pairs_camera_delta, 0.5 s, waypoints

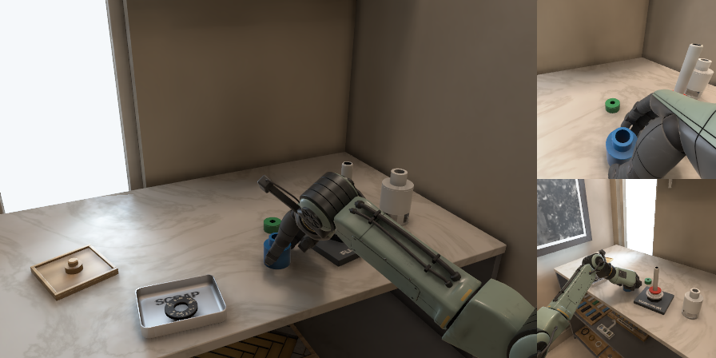R 23 135 954, -47 69 56, 45 -36 82, 57, tips 19 18 149, 30 94 150, 8 94 150, -13 48 80. Base. Camera 550, 1 -91 -41

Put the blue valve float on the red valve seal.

position x=-2 y=+1 z=+2 rotation rx=+0.1 ry=+0.0 rz=+0.1 grip=-24 thumb thumb_x=+1 thumb_y=+14 thumb_z=-2 index index_x=-1 index_y=-10 index_z=-1 middle middle_x=+0 middle_y=-10 middle_z=-2 ring ring_x=+0 ring_y=+0 ring_z=-4 | base forward=+0 left=+0 turn_left=+0.0
